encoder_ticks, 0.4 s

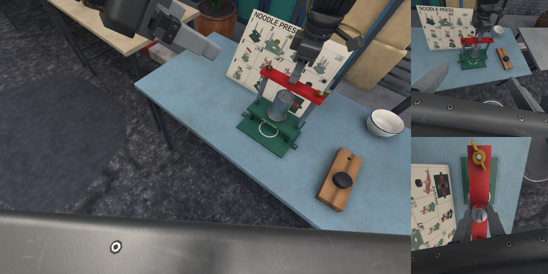R joints 117 24 -120 90 -72 25 89, 575 -231 291, 0 0 -100, -90 43 0, 27. L joints 121 36 -70 138 -62 5 -30, 402 42 512, 38 -67 -64, -86 -50 2, 110. Torso joints 709. Base. Camera 119 5 670, 52 3 -85, 6 -100 0
3379,2321,685,3070,1231,2329,3055,27,3428,2455,1251,3615,1339,2103,1710,110,709,0,0,2048

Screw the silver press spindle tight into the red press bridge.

3373,2326,696,3077,1218,2317,3716,0,3430,2454,1251,3618,1339,2103,1714,110,710,0,0,2048
